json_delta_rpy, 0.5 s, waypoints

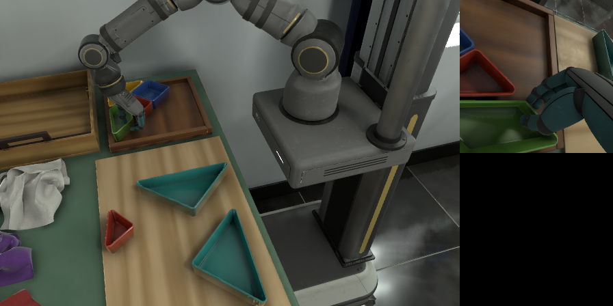R 499 -135 820, 24 -25 -94, -73 59 -34, 17, tips 13 24 104, 19 54 106, 6 54 105. Base. Camera 473 723 1486, -20 -70 -69, -96 28 0

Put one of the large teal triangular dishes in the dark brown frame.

{"arm": {"position": {"x": -0.1, "y": -0.7, "z": 26.7}, "thumb": {"thumb_x": 0.1, "thumb_y": 0.2, "thumb_z": 0.6}, "index": {"index_x": 1.0, "index_y": 0.0, "index_z": 0.0}, "middle": {"middle_x": -0.8, "middle_y": 0.6, "middle_z": 0.1}}, "base": {"forward": 0.1, "left": -0.1, "turn_left": 0.0}}
